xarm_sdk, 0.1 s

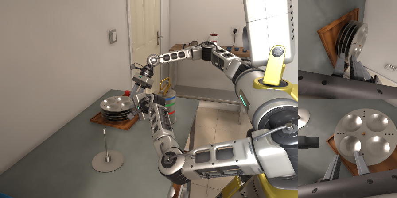R 539 -337 111, 42 41 -81, 70 -71 0, 34. L 525 -232 99, 60 -62 -50, 35 -35 87, 14. Base. Camera 302 654 581, 15 -89 -43, -99 -15 -2
right.set_servo_cartesian([538.7, -336.7, 111.2, -179.9, -36.0, 44.5])
right.set_gripper_position(266)
left.set_servo_cartesian([524.8, -232.4, 98.9, 120.1, 0.3, 44.5])
left.set_gripper_position(108)
base.move(0.0, 0.0, 0.0)

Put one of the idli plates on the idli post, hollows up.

right.set_servo_cartesian([529.6, -387.1, 100.5, -180.1, -34.2, 37.6])
left.set_servo_cartesian([530.7, -238.6, 98.9, 119.9, 0.3, 44.5])
base.move(-0.2, 0.0, 0.0)
